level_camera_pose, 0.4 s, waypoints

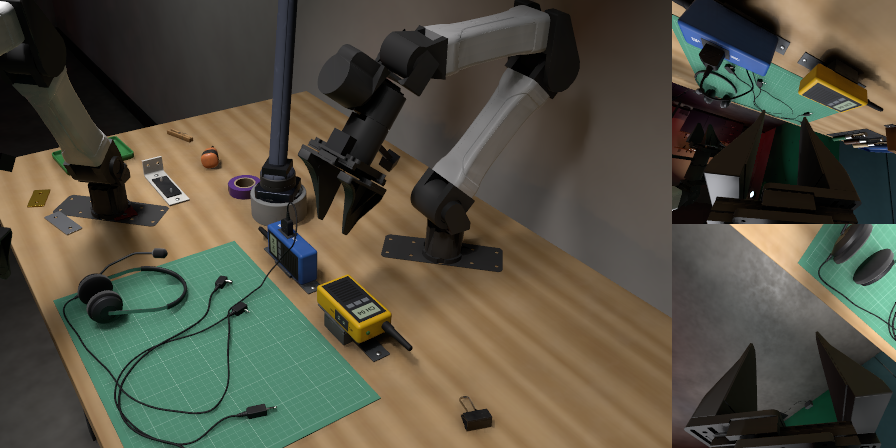R -465 541 724, 2 100 3, 99 -1 -16, 75. L 8 524 825, -47 79 -40, 73 9 -67, 45. Camera 1456, 1 54 84, 100 -2 0
R384635431502600503599499484075 L502631456453579460573509433045

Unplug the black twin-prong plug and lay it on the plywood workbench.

L489635483433560457555503417045
